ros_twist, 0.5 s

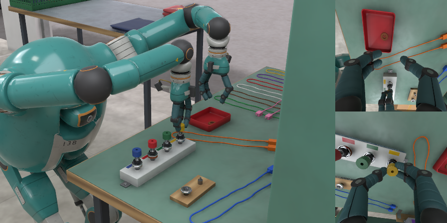R 433 158 96, 0 0 -100, -32 95 0, 16, tips 0 -16 145, 12 16 146, -12 18 147. L 427 349 126, 0 0 -100, 100 2 0, 40, tips 0 29 145, 12 -28 146, -12 -28 146. Base. Camera 1192 -771 704, -60 68 -42, 75 66 0

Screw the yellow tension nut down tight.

right_twist: {linear: {x: -0.003, y: 0.001, z: 0.000}, angular: {x: 0.01, y: 0.01, z: -2.06}}
right_gripper: {position: 0.001}
right_thumb: {thumb_x: 0.000, thumb_y: 0.003, thumb_z: -0.001}
right_index: {index_x: 0.000, index_y: -0.004, index_z: 0.000}
right_middle: {middle_x: 0.000, middle_y: -0.003, middle_z: -0.001}
left_twist: {linear: {x: 0.000, y: 0.000, z: 0.000}, angular: {x: 0.00, y: 0.00, z: 0.00}}
left_gripper: {position: 0.040}
left_thumb: {thumb_x: 0.000, thumb_y: 0.000, thumb_z: 0.000}
left_index: {index_x: 0.000, index_y: 0.000, index_z: 0.000}
left_middle: {middle_x: 0.000, middle_y: 0.000, middle_z: 0.000}
cmd_vel: {linear: {x: 0.000, y: 0.000}, angular: {z: 0.000}}
